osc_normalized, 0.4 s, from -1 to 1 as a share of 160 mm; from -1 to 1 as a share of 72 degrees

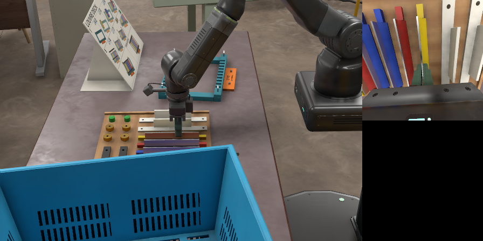R 561 124 40, 0 -1 -100, 0 -100 1, 2. Base. Camera 516 1531 951, 2 -85 -53, -100 -1 -2

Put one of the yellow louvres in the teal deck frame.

[0.000, -0.008, 0.158, 0.000, 0.000, 0.000, 1.00, 0.000, 0.000, 0.000]
